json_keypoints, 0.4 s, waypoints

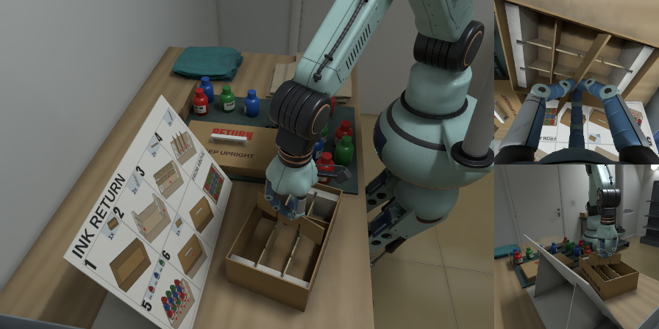R 314 438 136, 1 -3 -100, 49 87 -2, 1, tips 0 -10 147, 7 4 146, -6 4 146. Base. Camera 304 931 732, 13 -71 -69, -98 -17 -1
{"arm": {"points": [311.9, 442.0, 256.2, 308.5, 429.0, 136.5, 318.7, 447.1, 136.1], "thumb": [0.0, -10.4, 146.6], "index": [6.5, 3.8, 146.0], "middle": [-6.2, 3.9, 146.4]}, "base": [0.0, 0.0, 0.000]}

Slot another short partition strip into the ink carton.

{"arm": {"points": [310.9, 441.7, 225.3, 310.7, 428.5, 105.7, 316.2, 447.7, 105.2], "thumb": [0.0, -1.1, 142.2], "index": [-0.5, -3.1, 141.0], "middle": [0.9, -4.0, 141.4]}, "base": [-0.1, 0.1, 0.000]}
